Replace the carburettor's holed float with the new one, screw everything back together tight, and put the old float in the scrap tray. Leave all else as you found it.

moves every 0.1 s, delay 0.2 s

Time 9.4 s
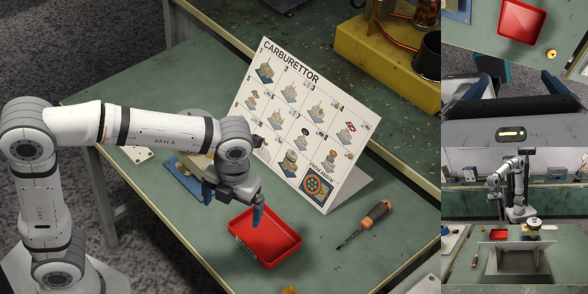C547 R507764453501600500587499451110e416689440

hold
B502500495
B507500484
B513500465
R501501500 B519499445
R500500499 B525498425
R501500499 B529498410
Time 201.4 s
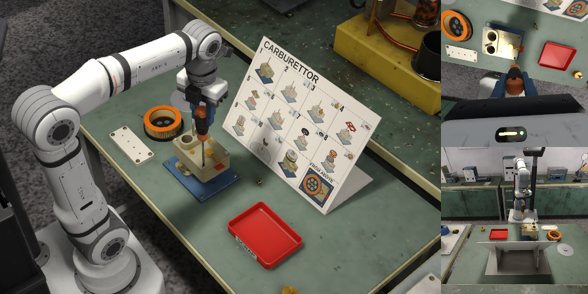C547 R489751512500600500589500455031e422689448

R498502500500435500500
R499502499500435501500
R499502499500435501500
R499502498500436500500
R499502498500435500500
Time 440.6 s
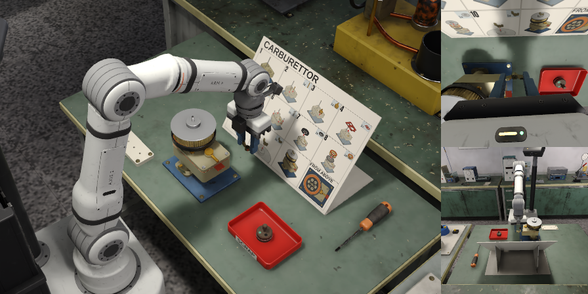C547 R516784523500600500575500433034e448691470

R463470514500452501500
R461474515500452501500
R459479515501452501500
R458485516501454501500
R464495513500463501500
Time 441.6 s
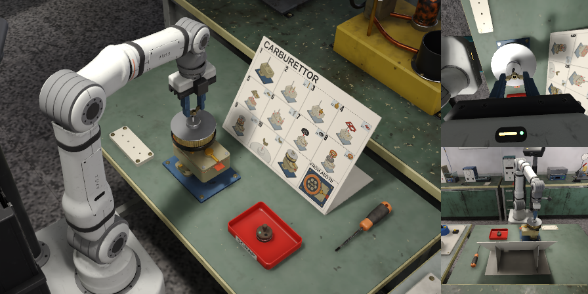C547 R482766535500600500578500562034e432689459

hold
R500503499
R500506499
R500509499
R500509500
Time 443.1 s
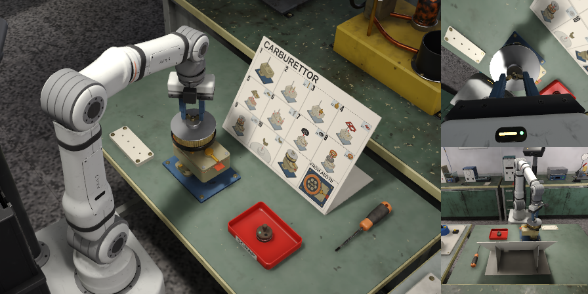C547 R481772535499600500598501482034e433689460

R501501500499536499500
hold
hold
hold
R501501500499500499514
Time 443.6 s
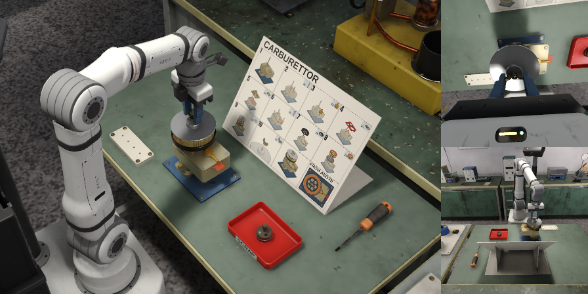C547 R481772535499600500563501422034e433689460

hold
hold
hold
hold
hold
R506500504
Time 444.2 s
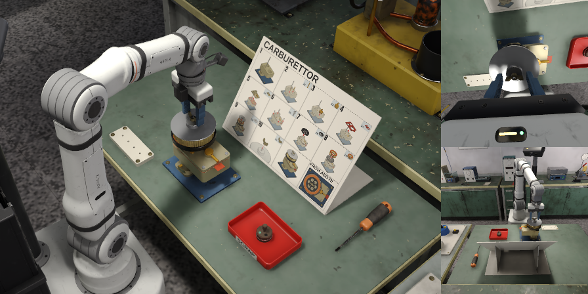C547 R482772535500600500563500422048e433689460

R516501510
R524502504
R526502485
R517500469
R502499467
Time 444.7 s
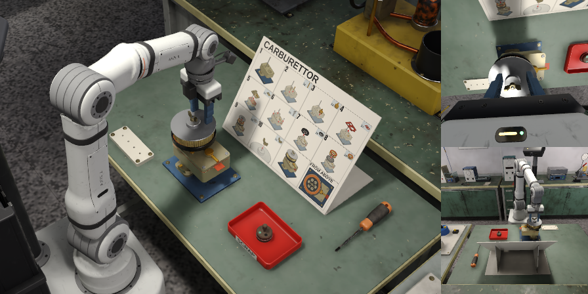C547 R488773537500600499563500422048e436689464

R486500476
R476500484
R474500495
R477499508500500500500
R488500520
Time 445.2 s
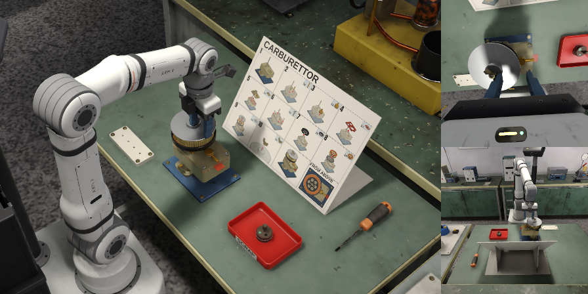C547 R486773524500600500563500422048e430689456

R500500526
R513500524
R524500517
R527500504
R523500491
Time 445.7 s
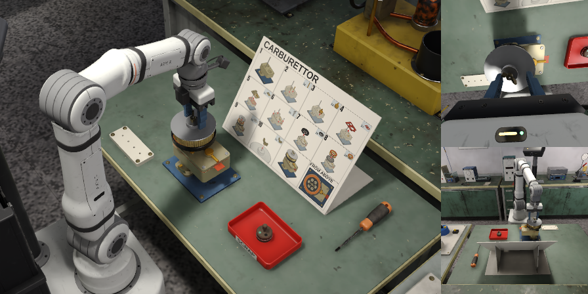C547 R484773534500600500563500422048e432689459

R512500481
R499500474
R486500476
R475499483
R473499495
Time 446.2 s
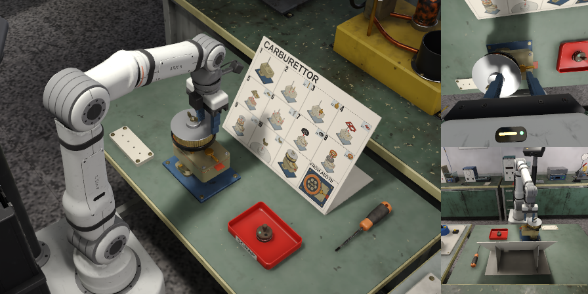C547 R490773527500600500562500422049e433689460

R477499509
R488500520
R501500526
R513500524
R524500517
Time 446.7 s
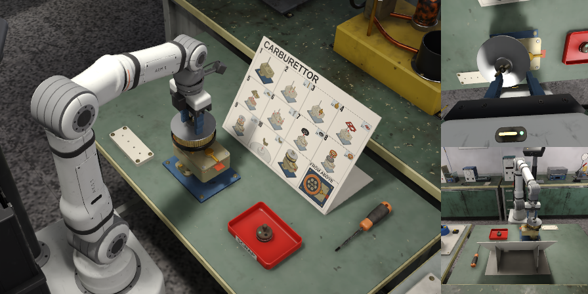C547 R481772529500600500562500422048e429689455

R527500505
R523500491
R512500480
R499500474
R486500476
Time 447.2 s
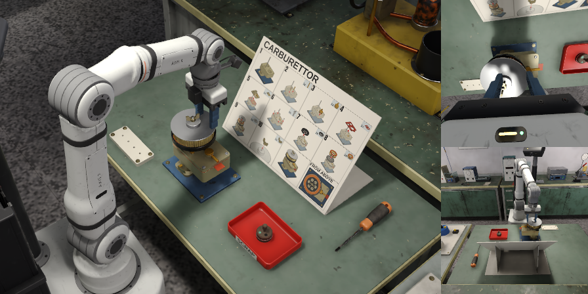C547 R491773532500600500563500422049e435689463

R476499483
R473499495
R477499509
R488501520
R501501526
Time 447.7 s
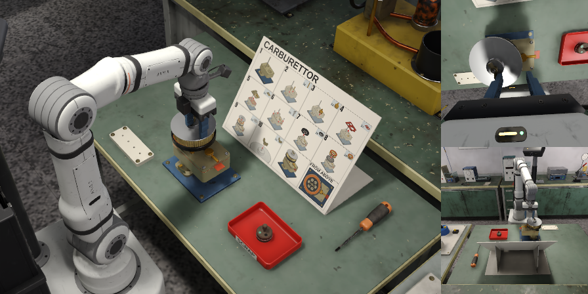C547 R483772525501600500562500422048e428689454

R513500524
R524500517
R527500505
R523500491
R512500481
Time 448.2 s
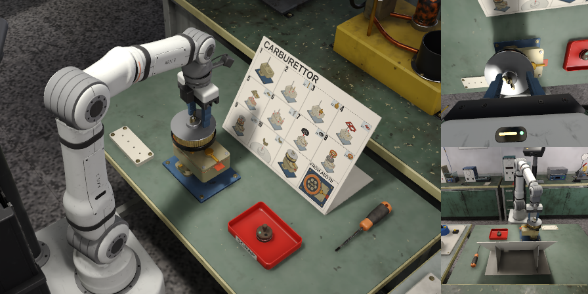C547 R487773534500600500563500422049e434689461

R499500474
R486500476
R476499483
R472499496
R472499511
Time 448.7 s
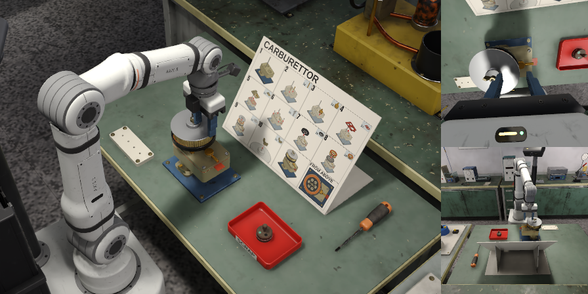C547 R488773525500600500562500422048e431689458

R482500524
R498500530
R509500525500488501500
R508500514500468501500
R502500503501452501500
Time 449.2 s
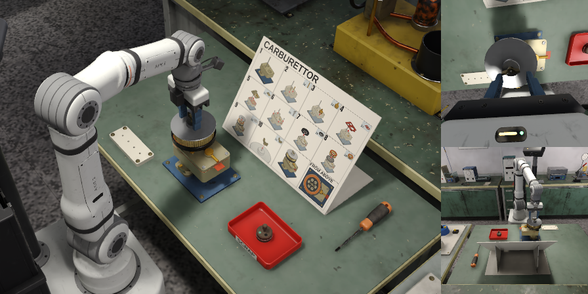C547 R481772533500600500563500422048e431689457

R499500500501446500500
R500500500501445500500
R500500500500444500500
R500499499500444500500
R500500500500444500500
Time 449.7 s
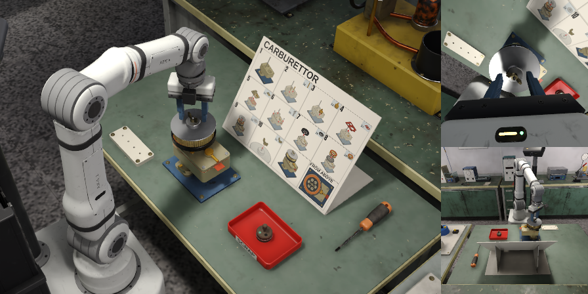C547 R482773535500600500600500495048e433689460

R500500500500445501500
R500500500500445501500
R500500500500456500500
R500500500500476500500
hold
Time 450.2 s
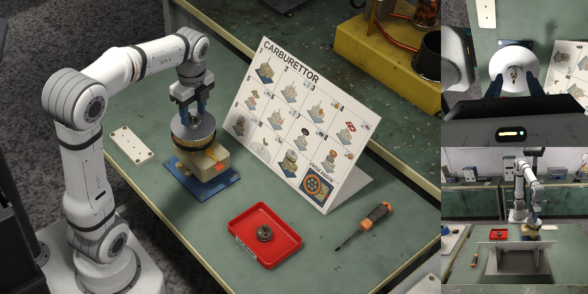C547 R482773535500600500562500579048e433689460

hold
hold
R500500500500517500500
R499501500500530499460
R499502500500526499460
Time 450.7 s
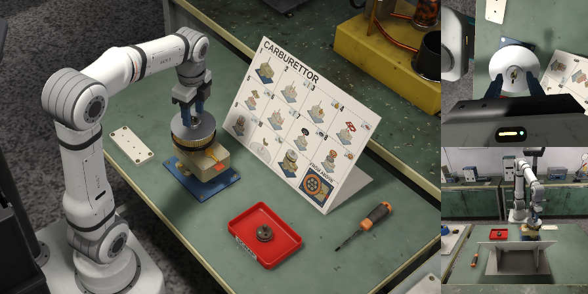C547 R482773535500600500553500585048e433689461

R499501499500511500460
R501500499500502500460
R501499500500500500462
hold
hold
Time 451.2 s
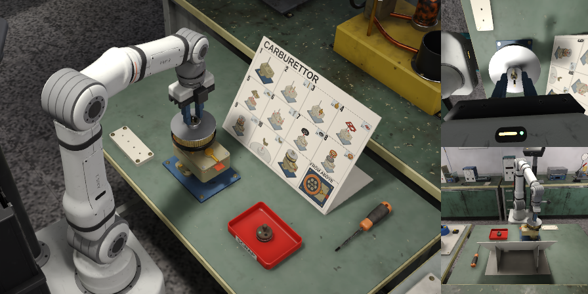C547 R482773535500600500575500566024e433689460

hold
R500500501500503500500
R500500501500522500500
R500500501500543500500
R500500501500556499500
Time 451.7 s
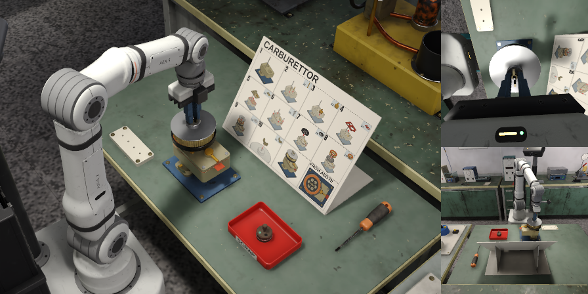C547 R481773535500600499577500564013e433689460

R500500501500559499500
R501500501500560499500
R501500501500560499500
R501500501500559499500
R501500501500559499500
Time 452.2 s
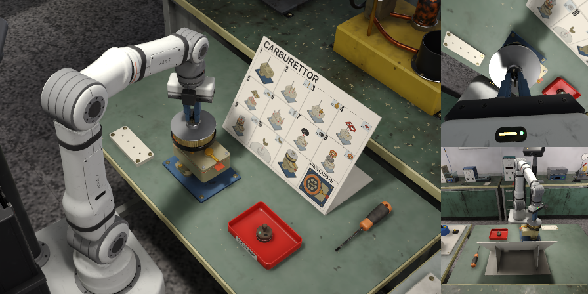C547 R481773535500600499597500474013e433689460

R501500501500559499500
R501500501500559499500
R501500501500559499500
R500500500500560499500
R499500500500559499500
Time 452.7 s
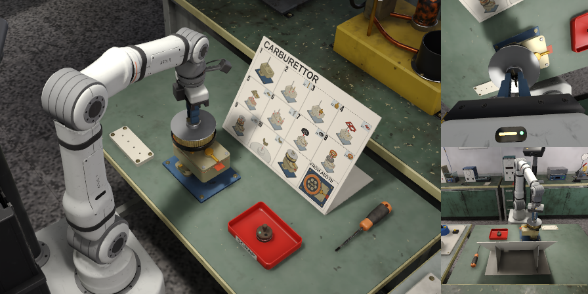C547 R482773535500600500529500404013e433689461

R499500500500559499500
R499500501500559499500
R499500501500559500500
R500500501500560500500
R500500501501557499500
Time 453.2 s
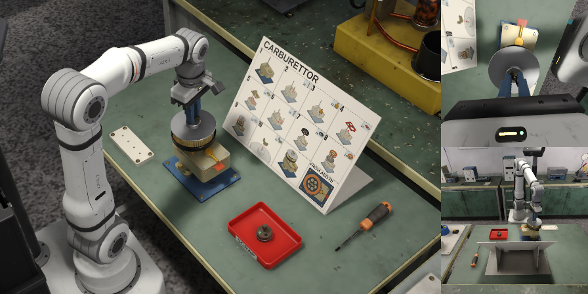C547 R482773535500600499434500424012e433689460

R500500501501538499500
R500500501500517499500
hold
hold
R500500501500502500532
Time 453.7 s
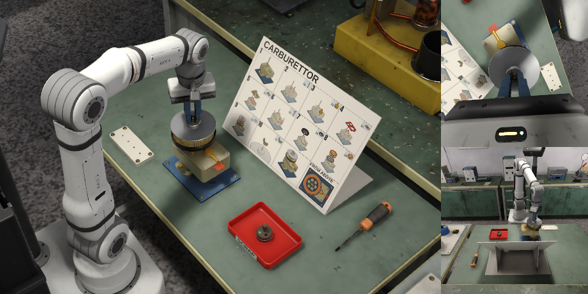C547 R481773535500600500403500477013e433689460

hold
hold
hold
hold
hold
hold
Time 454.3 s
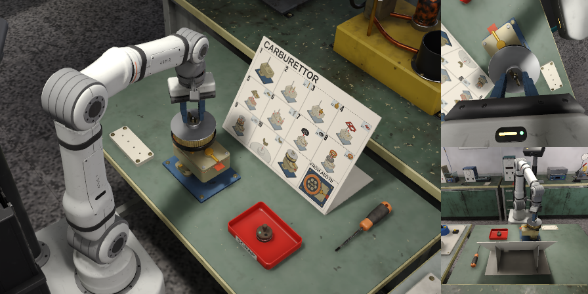C547 R481773535500600500402500478037e433689461

hold
R500497500
R500487500
R500475500501500500540
R498465497501500500540
R494461492500500500540
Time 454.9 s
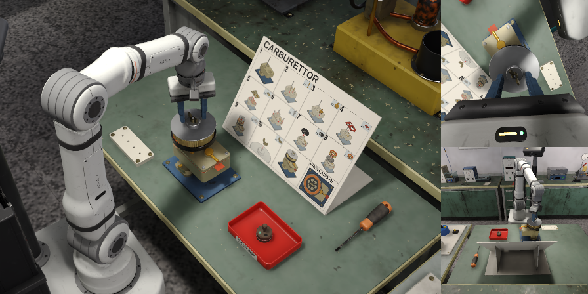C547 R481771535500600499402500478044e433689460

R487465481499500500540
R480471471
R476478464500500500500
R475483464
R479488468
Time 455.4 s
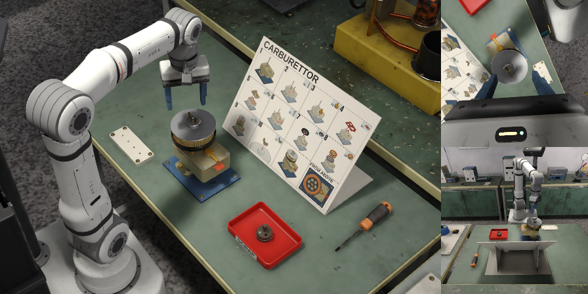C547 R477755528500600500402500478077e426689451

R484491476
R491495487
hold
hold
hold
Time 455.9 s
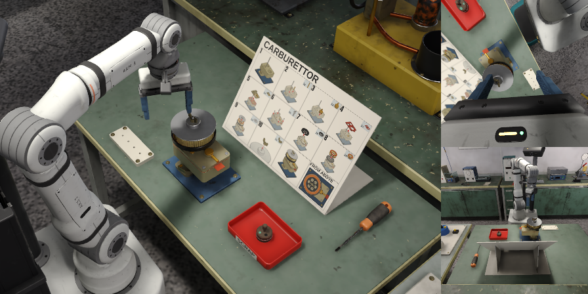C547 R468749514500600500402500478090e417691436

hold
hold
hold
hold
hold
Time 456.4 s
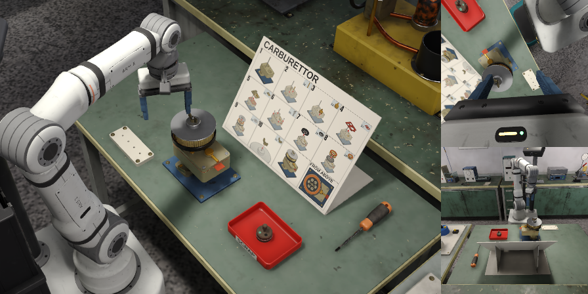C547 R468749514500600500402500478090e417691436

hold
hold
hold
hold
hold
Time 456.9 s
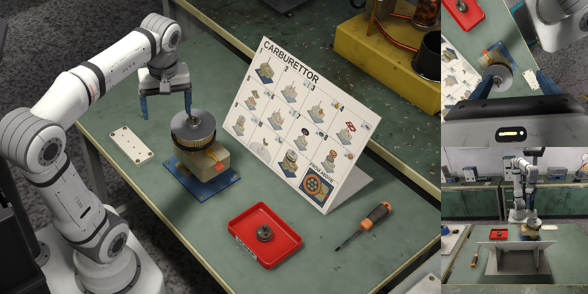C547 R468749514500600500402500478090e417691436

done
